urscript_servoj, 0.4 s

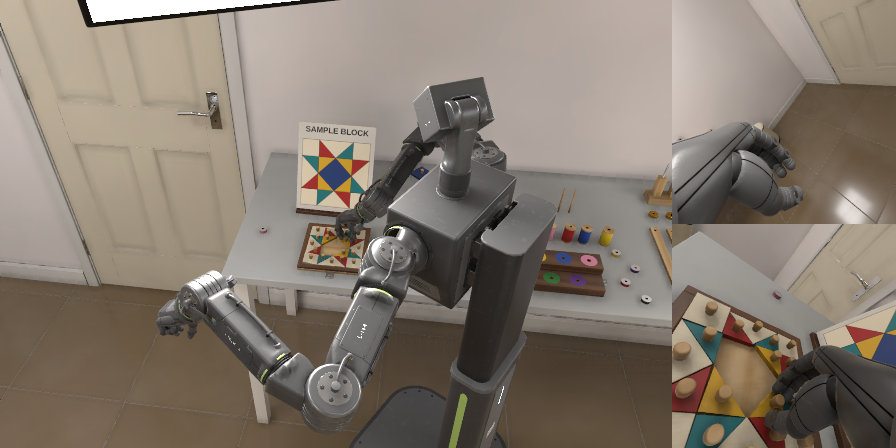R joints 81 42 -117 127 24 -74 104, 426 -114 29, 0 -1 -100, 100 2 0, 18, tips 12 24 105, 20 55 106, 6 54 105, -8 34 54, -18 34 47. L joints 106 114 -91 118 80 -69 17, 360 520 247, 1 0 -100, -98 -21 -1, 17, tips 13 -25 104, 20 -54 105, 5 -54 105, -8 -33 56, -18 -33 50. Torso joints 767. Base. Camera -379 920 1200, 48 -59 -65, -78 -63 -1
servoj([1.4132, 0.7309, -2.0488, 2.2152, 0.4194, -1.2849, 1.8126]) # right
rq_move(199) # right
set_thumb([0.012, 0.024, 0.105]) # right
set_index([0.020, 0.055, 0.106]) # right
set_middle([0.006, 0.054, 0.105]) # right
set_ring([-0.008, 0.034, 0.054]) # right
set_little([-0.018, 0.034, 0.047]) # right
servoj([1.8529, 1.9861, -1.5961, 2.0575, 1.3969, -1.2023, 0.2943]) # left
rq_move(201) # left
set_thumb([0.013, -0.025, 0.104]) # left
set_index([0.020, -0.054, 0.105]) # left
set_middle([0.005, -0.054, 0.105]) # left
set_ring([-0.008, -0.033, 0.056]) # left
set_little([-0.018, -0.033, 0.050]) # left
set_torso([0.767])
set_base([0.000, 0.000, 0.0000])

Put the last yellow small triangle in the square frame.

servoj([1.4745, 0.7503, -2.0423, 2.2627, 0.4782, -1.3042, 1.8029]) # right
set_thumb([0.013, 0.023, 0.105]) # right
set_index([0.020, 0.054, 0.106]) # right
set_middle([0.005, 0.054, 0.105]) # right
set_ring([-0.008, 0.034, 0.056]) # right
set_little([-0.018, 0.033, 0.049]) # right
servoj([1.8524, 1.9871, -1.5978, 2.0580, 1.3961, -1.2002, 0.2942]) # left
set_thumb([0.013, -0.024, 0.105]) # left
set_index([0.019, -0.055, 0.105]) # left
set_base([0.000, 0.000, 0.0004])
